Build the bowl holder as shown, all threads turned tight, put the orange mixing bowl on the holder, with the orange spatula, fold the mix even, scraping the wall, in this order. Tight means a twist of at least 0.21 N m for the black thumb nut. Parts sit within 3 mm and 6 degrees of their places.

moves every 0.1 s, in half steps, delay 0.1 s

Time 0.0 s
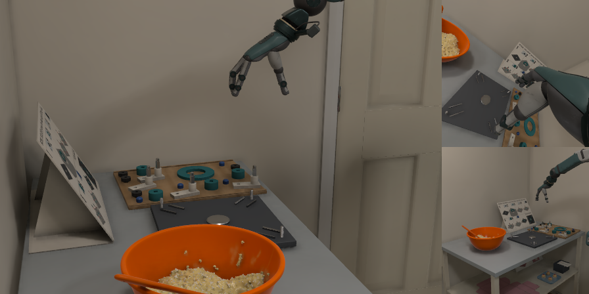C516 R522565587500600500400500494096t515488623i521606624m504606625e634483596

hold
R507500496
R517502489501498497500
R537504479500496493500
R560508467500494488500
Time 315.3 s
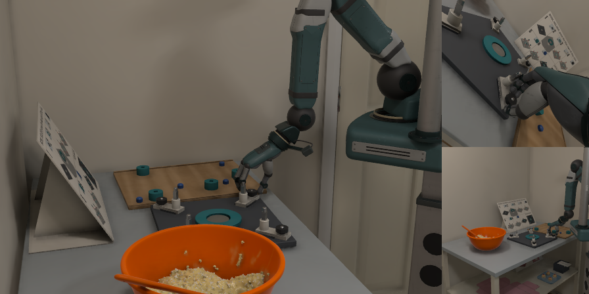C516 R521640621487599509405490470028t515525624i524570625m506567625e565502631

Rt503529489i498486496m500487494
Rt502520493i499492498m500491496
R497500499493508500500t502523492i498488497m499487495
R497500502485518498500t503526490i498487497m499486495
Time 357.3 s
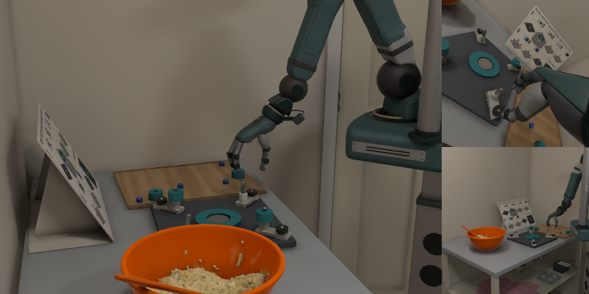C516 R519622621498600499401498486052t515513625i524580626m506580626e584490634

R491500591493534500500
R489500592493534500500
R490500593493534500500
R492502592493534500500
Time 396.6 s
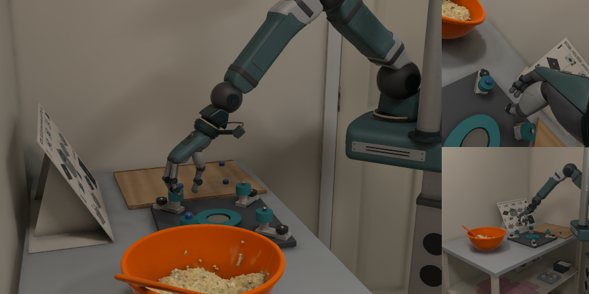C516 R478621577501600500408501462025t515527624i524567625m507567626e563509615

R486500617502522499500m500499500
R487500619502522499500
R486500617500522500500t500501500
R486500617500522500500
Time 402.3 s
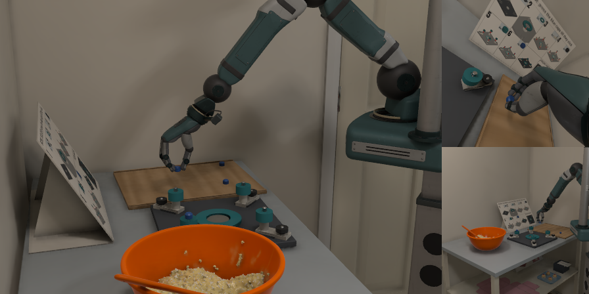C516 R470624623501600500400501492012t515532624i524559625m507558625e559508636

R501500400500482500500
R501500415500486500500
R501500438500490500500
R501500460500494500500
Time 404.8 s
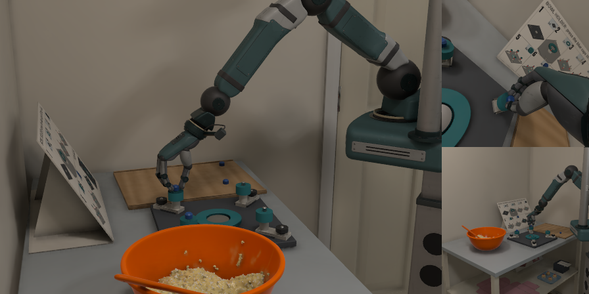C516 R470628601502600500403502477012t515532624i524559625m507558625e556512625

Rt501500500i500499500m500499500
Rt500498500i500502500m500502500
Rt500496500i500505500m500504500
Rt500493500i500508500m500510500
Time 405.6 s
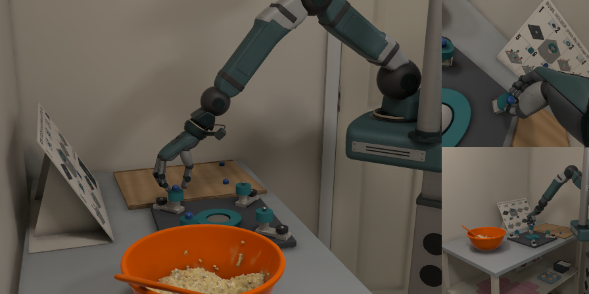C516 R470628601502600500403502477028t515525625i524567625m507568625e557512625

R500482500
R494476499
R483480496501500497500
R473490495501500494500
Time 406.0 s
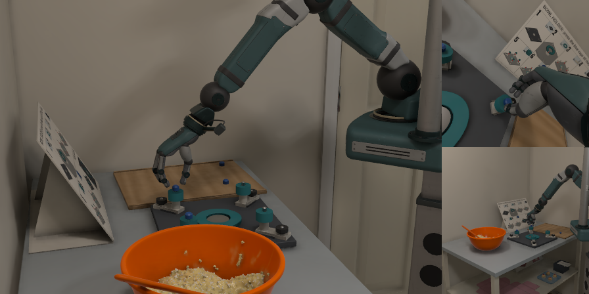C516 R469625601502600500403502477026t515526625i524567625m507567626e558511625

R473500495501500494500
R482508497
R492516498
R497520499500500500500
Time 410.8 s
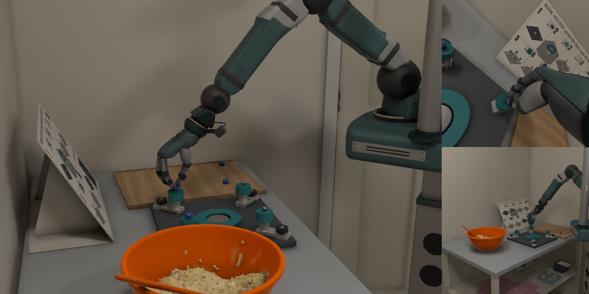C516 R470627601502600500403502477001t515540622i523555624m507557625e557511625

Rt501504499i500498500m499495498
hold
Rt501505498
R500504500
Rt501500500i500502500m500499499
Rt500492501i501508500m500506499
Rt500487502i501512501m501511500
Rt500485502i500511501m501511500
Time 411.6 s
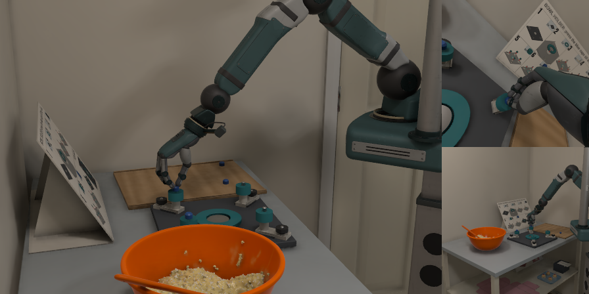C516 R470627601502600500403502477005t515538622i524558624m506559625e557511625

Rt500487502i500507501
Rt500495501m500502500
Rt500499500
R500496500t500502500
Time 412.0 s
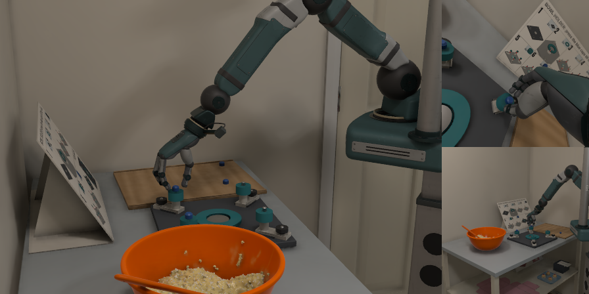C516 R470627601502600500403502477028t515524625i524567625m507568625e557511625

R501478502
R504462510500502500500
R513466544500508500500
R524482579500514500500
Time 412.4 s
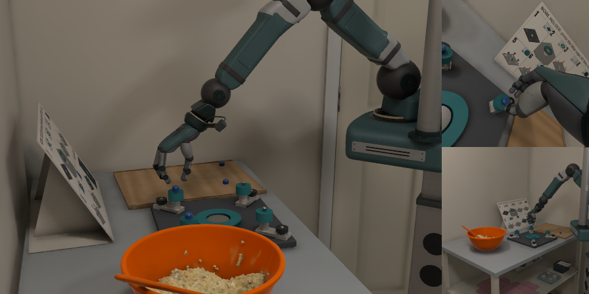C516 R471622602502600500402502478026t515526625i524567626m507567625e559509626

R530494601500518500500
R535500608500520500500t500501500i500499500m500499500
R534500611500520500500
R532500612502520499500
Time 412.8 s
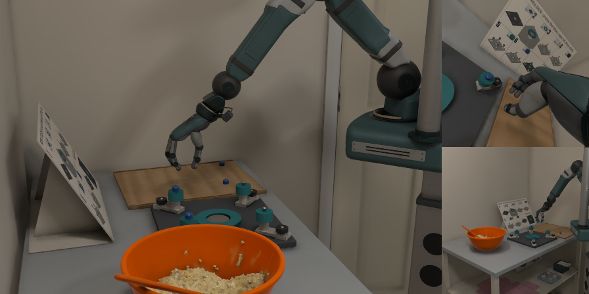C516 R477621623501600500400501492025t515527625i524567626m507567625e564503634

R532500612502522499500
R533500614500522500500
R533500614500524500500
R533500614502524499500
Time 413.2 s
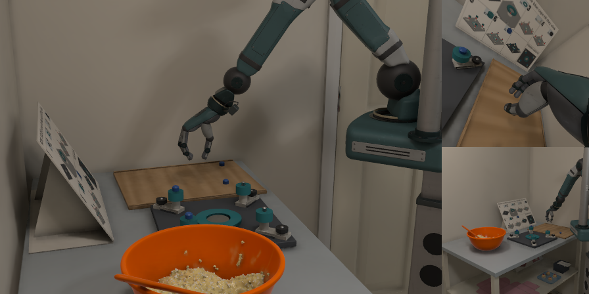C516 R484621645501600500400501507024t515527624i524566625m507566625e567500642

R533500614502524499500
R534500615502524499500t500501500i500499500
R534500615502524499500m500499500
R535502613502524499500
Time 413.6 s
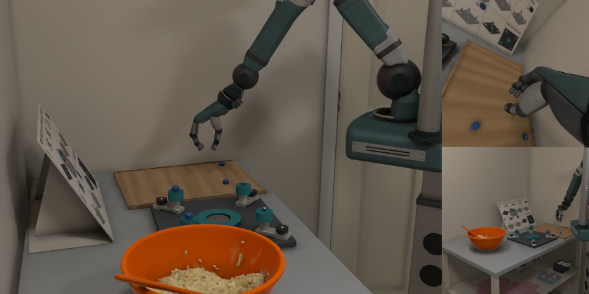C516 R491621668501600499403502525024t515528625i524566626m507566625e571498651

R533506609500524500500
R531512603500522500500
R527524589502518499500
R523536571502514499500
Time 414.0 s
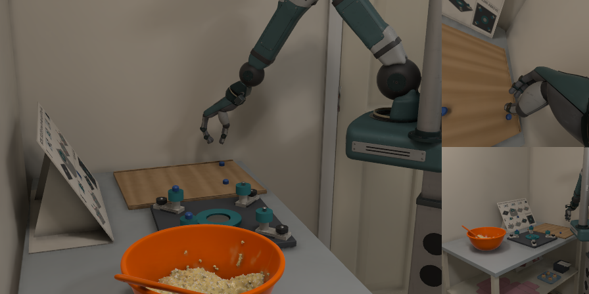C516 R497623689501600499408502540022t515528624i524565625m507565625e573499659

R517550553500510500500
R512556542500508500500
R511548529500506500500
R507532519
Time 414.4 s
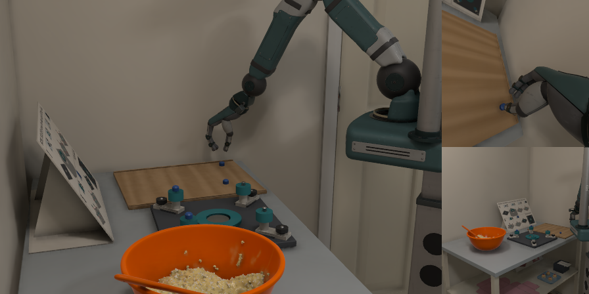C516 R500633699502600499412502547022t515528624i524565625m507565625e569505666

R504514510
hold
hold
hold
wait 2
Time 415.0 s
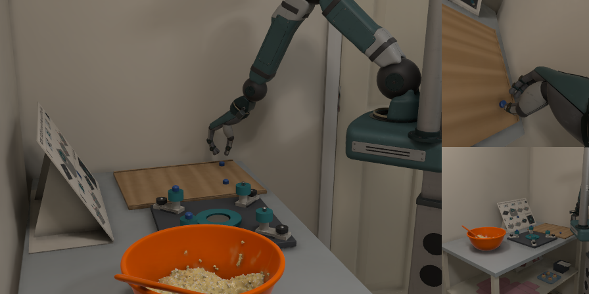C516 R500636700502600499412502548022t515528624i524565625m507565625e567507669

hold
hold
hold
R500502500
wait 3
R503510501
R503522501
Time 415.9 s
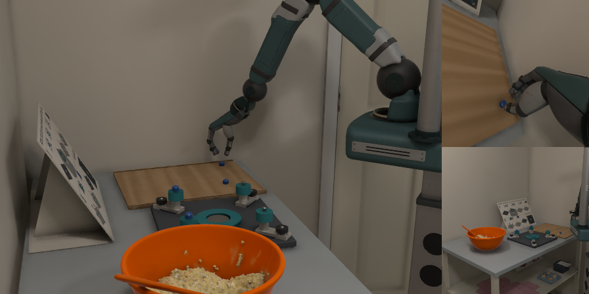C516 R500636700502600499412502548022t515528624i524565625m507565625e567507669

R503532501
R500536500
R502530499
R502520499
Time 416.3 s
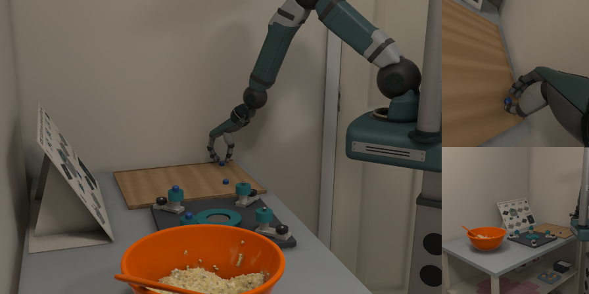C516 R501643700502600499412502548022t515528624i524565625m507565625e563511671

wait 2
R500500500
hold
Rt500505500i500495500m500496500
hold
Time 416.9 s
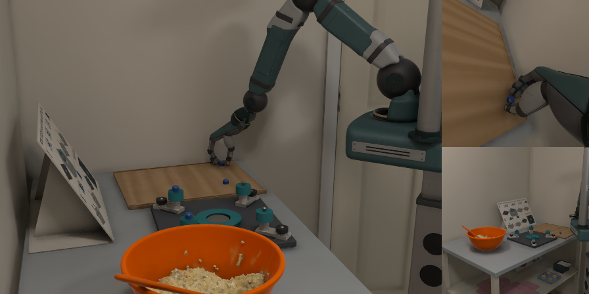C516 R501645700502600499412502548022t515528624i524565625m507565625e562513671

Rt500505500i500494500m500496500
Rt500505500i500494500m500495500
Rt499500500i500494500
Rt500502499i500498499m499500500
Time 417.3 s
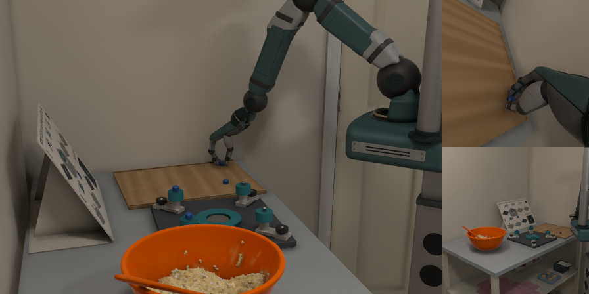C516 R501645700502600499412502548012t515533625i524559626m507561625e562513671

R501502502500500500500t500505498i499498499m500500499
Ri499500499
R500500500t501507498i499498499m500498499
Rt501506499
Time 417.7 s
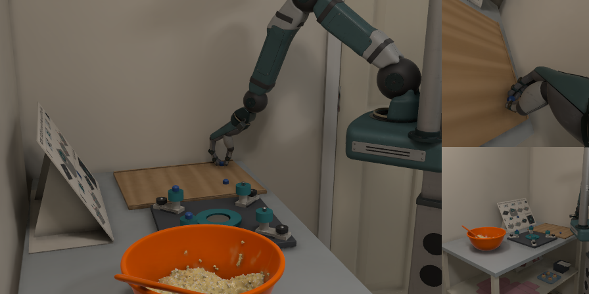C516 R501645700502600499412502548012t515533624i524559626m506561625e562513671

hold
hold
R501490497
R502476492
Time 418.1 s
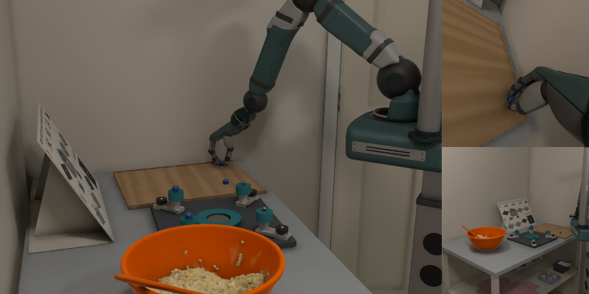C516 R501645700502600499412502548011t515534624i524559625m506561625e562513671

R502454485500498500500
R505436478500496500500
R506430468500494500500
R508436457500492500500
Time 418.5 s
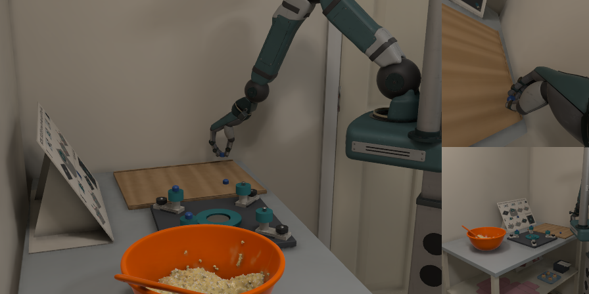C516 R502634697502600499411502546011t515534624i524559625m506561625e567507668

R508450441500490500500
R510462425500486500500
R514478409499482498500
R517492395499478498500
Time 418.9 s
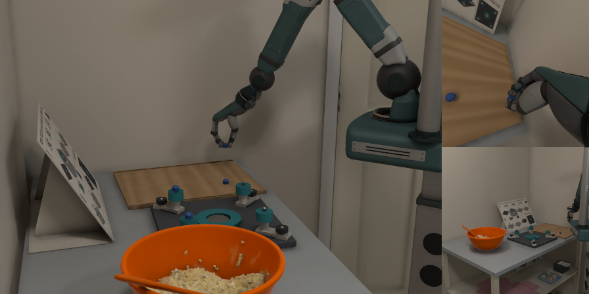C516 R504624684501600500408501538011t515534624i524559625m506561625e574498659

R517498388500476500500
R518500385500476500500
R518500382497474499500
R517502381497474499500
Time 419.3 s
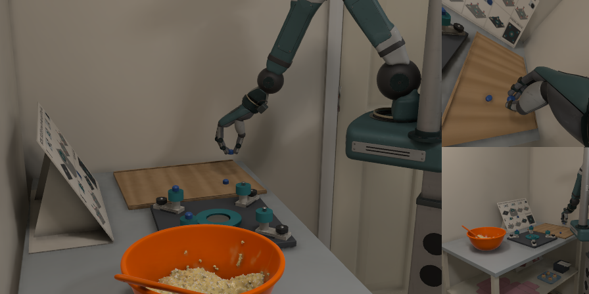C516 R508624662502600500402501522011t515534624i524559625m506561625e578494651

R517502381498472501500
R517500381500470500500
R519500380499470498500
R519500380499470498500
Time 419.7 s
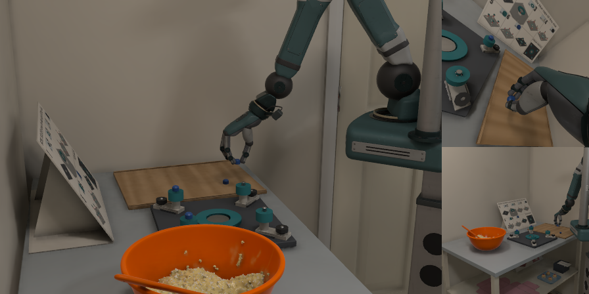C516 R512624638502600501400502501011t515534624i524559625m506561625e579492642

R519500380498470501500
R518500378498470501500
R521500379497470499500
R521500379499470498500
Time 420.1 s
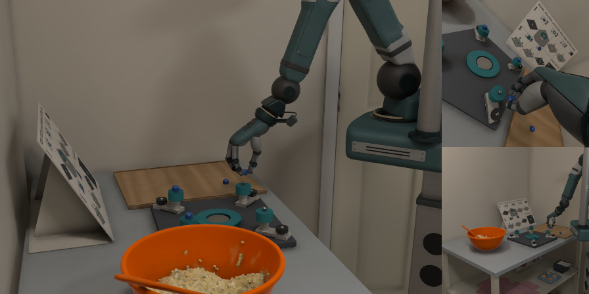C516 R516624615501600501402502479011t515534624i524559625m506561625e581492633

R521500379498470501500
R521500379498470501500
R521500379499470498500
R522500380499472498500
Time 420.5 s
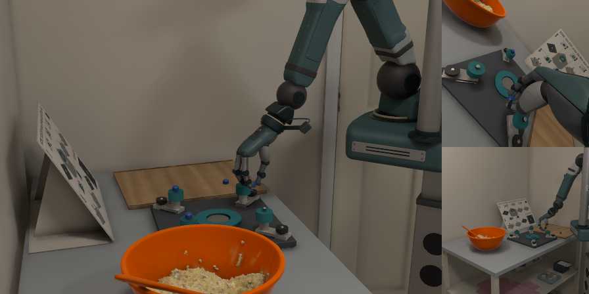C516 R520624592501600501409502459011t515534624i524559625m506561625e582493624

R521500390497476499500
R519500406498480501500
R513500430498486501500
R509500454498492501500
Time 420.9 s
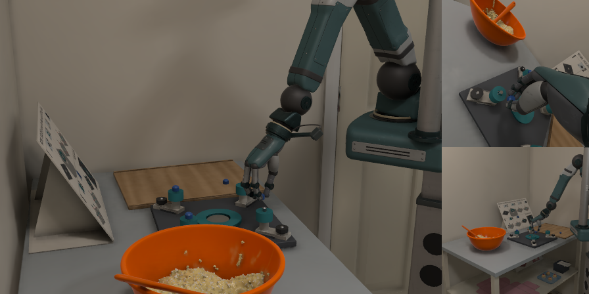C516 R523624572501600502417502444011t515534624i524559625m506561625e582495616

R507500477
R504500491500498500500
hold
hold
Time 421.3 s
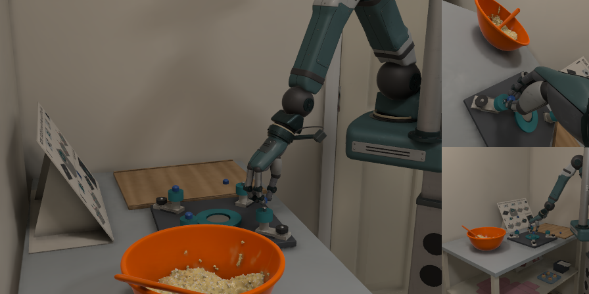C516 R524624568501600501419502442011t515534624i524559625m506561625e582495613

hold
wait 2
R502506499
R505512497
R502516496
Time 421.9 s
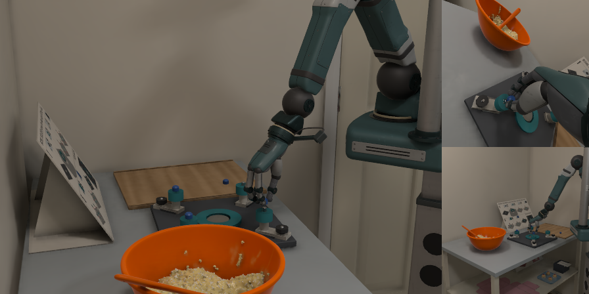C516 R525625567501600501419502442011t515534624i524559625m506561625e582496613

R501516497500500500500
R500514500
R501512502
R500508500
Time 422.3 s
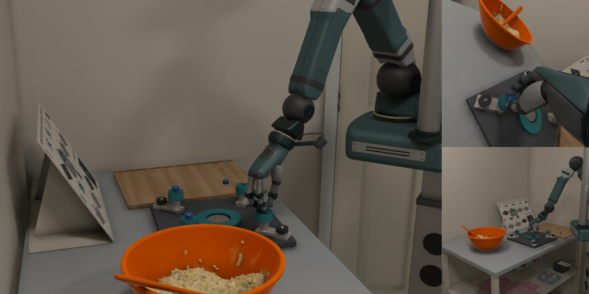C516 R525628567502600501419502442011t515534624i524559625m506561625e580497611

hold
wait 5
Rt500502500i500498500m500499500
Rt499500500i500499500m500499500
Rt500498500i500502500m500502500
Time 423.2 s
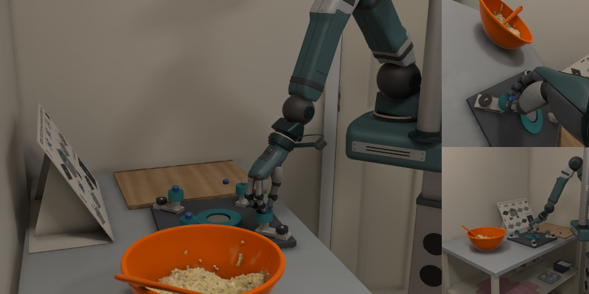C516 R525629567501600501419502442012t515533625i524559626m506561625e579498611

Rt500496500i500505500m500505500
Rt501493500i500509500m500508500
Rm500506500
Rt500496500m500502500
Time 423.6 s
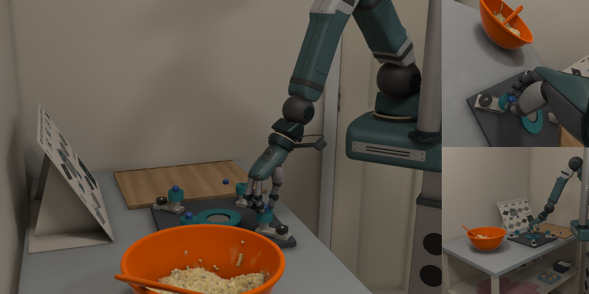C516 R525629567501600501419502442023t515528625i524565626m506567625e579498611

Rt500499500i500501500
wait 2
R501494502
R501482502
R495476496
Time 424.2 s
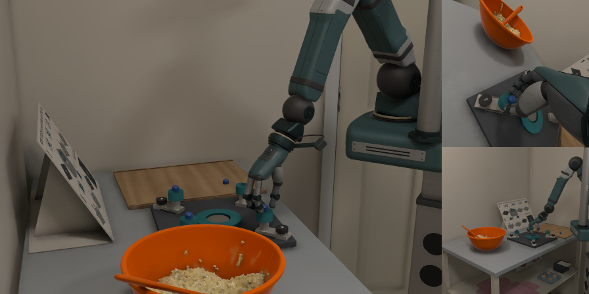C516 R525628567501600501419502442026t515526625i524567626m506567625e580498611

R485478491502500499500
R477488486502500496500
R474496485504500495500
R481508488
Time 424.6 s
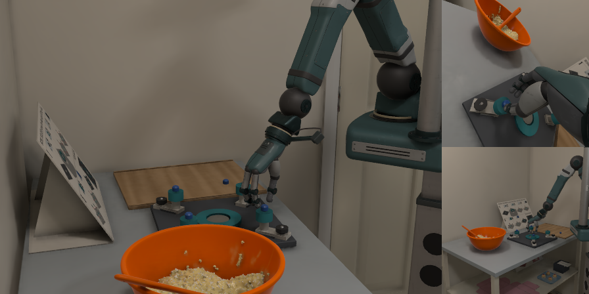C516 R522624565502600502419503442026t515526625i524567626m506567625e581497612

R490516495
R497518499
R501520502
R501522502t499502499
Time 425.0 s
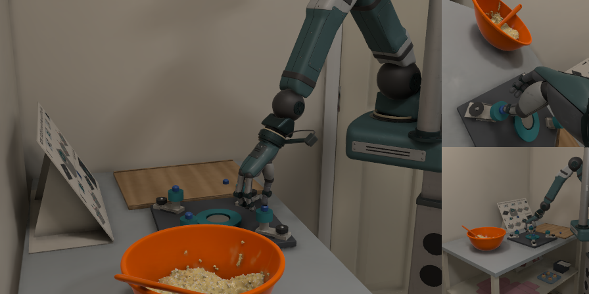C516 R520626564504600503419505442028t516525625i524567626m506567625e579499610

hold
Rt500503499
R498520501t500504500
R498512501
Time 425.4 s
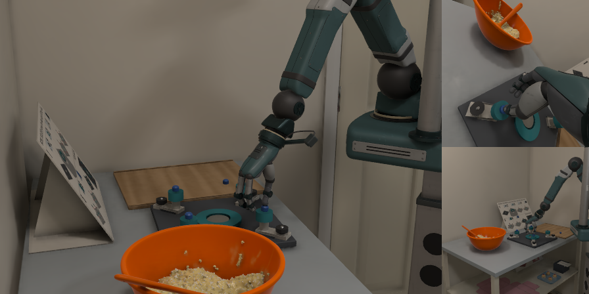C516 R520626564505600504419506442028t515524624i524567626m506567625e578499610

R500500500
R506492506t499505500
R517486513496500505500
R526492519496500505500t500501500
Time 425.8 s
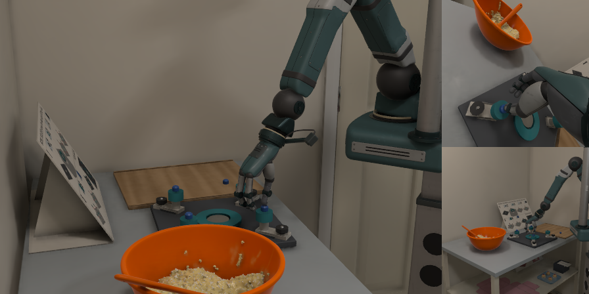C516 R520625564504600503419505442024t515528624i524567626m506567625e579498611

R522506517496500505500t500498500
R514518510
R505524504
R503520501
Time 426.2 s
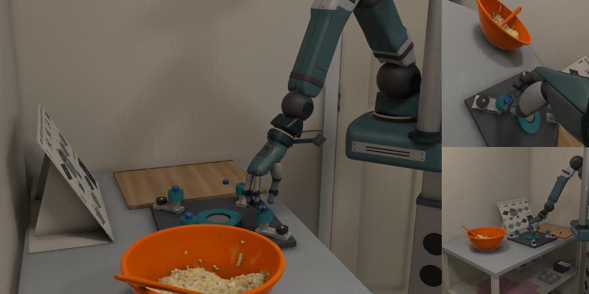C516 R524627567501600501419502442025t515527624i524567626m506567625e581497612

hold
hold
hold
Rt501505500i500494500m500495500
hold
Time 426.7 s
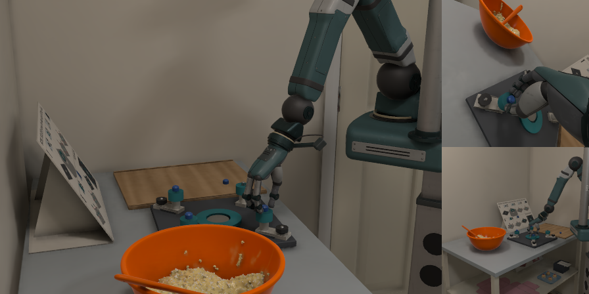C516 R525629567502600501419502442026t514527624i524567626m506567625e579498611

Ri500494500m500495500
Rt500504500i500494500m500495500
Rt500503500i500494500m500495500
Rt500504500i500494500m500495500
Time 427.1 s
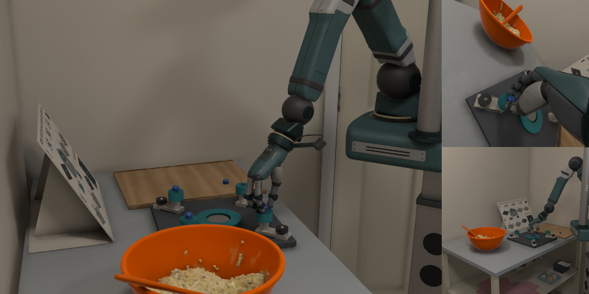C516 R525629567502600501419502442013t515532624i524559626m506560625e579498611

Rt500501500i499498499m500499500
Rt500506498i499497498m500498498
Rt501510497i498495498m500497498
Rt501512496i499493498m500495498
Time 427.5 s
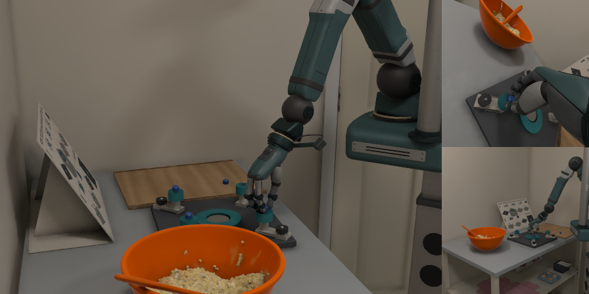C516 R525629567502600501419502442011t515533624i524558626m506559625e579498611

hold
Rt501511497
Rm500495498
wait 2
R500496500
R500492500
